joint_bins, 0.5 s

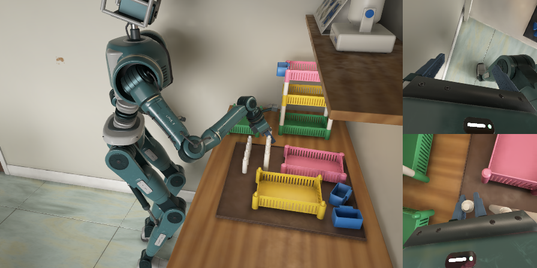R joints 38 29 -40 99 -153 81 34, 574 -180 870, 56 5 -83, 9 -100 0, 18. L joints -40 1 22 97 -143 47 -47, 167 331 560, 35 -11 -93, -17 -98 6, 110. Torso joints 389. Base. Camera 223 -1310 1554, 4 87 -50, 100 -6 -2

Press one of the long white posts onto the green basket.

152 101 118 141 137 161 121 0 128 128 128 129 128 129 129 255 127 128 128 128
